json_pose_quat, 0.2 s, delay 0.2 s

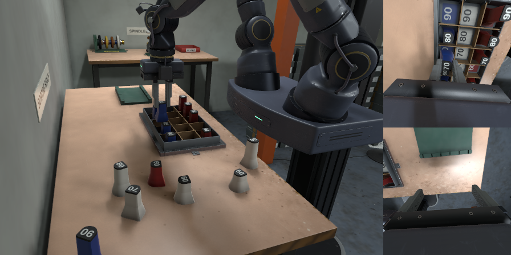R 341 -401 182, 0 0 -100, -1 -100 0, 110. L 440 -45 94, -1 0 -100, -100 1 1, 23. Base. Camera 644 700 364, -34 -85 -41, -93 35 5
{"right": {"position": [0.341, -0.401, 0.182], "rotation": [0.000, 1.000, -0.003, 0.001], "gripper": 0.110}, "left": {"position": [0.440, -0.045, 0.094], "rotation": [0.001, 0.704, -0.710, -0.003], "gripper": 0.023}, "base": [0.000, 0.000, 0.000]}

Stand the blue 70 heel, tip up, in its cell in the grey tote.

{"left": {"position": [0.442, -0.045, 0.078], "rotation": [0.001, 0.707, -0.707, 0.003], "gripper": 0.000}}
